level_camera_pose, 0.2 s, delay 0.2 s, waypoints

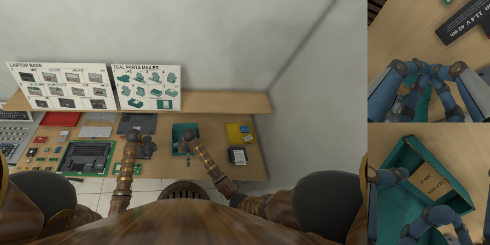R 27 1002 364, -1 99 12, -100 0 -5, 120, tips 0 -60 179, 140 0 163, 0 80 178, 26 0 114. L -229 960 316, 14 99 4, -99 14 -4, 0, tips 0 11 178, 15 2 178, 1 -8 177, -14 2 178. Base. Head 0 60. Camera 1108, 0 87 50, 100 0 0
R507750341499599512400500495120t500500500i500500500m500500500r500500500 L443740329514599504401514496000t500500500i500500500m500500500r500500500 B500500500 E500500

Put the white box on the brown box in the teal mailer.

R513748334499600508400499495120t500499501i503500497 Lt500498499i496500498m500502499r503500498 E499500
